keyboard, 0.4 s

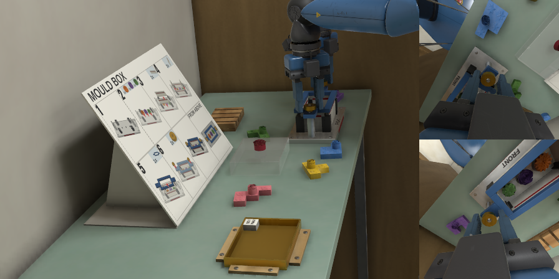R 248 474 1784, 0 100 0, -74 0 -68, 38. L 187 474 1577, 0 100 0, -99 0 -17, 38. Base. Camera 565, -3 32 95, 99 10 0

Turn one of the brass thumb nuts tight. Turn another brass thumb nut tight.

R> q1 x38 L> q2 x38
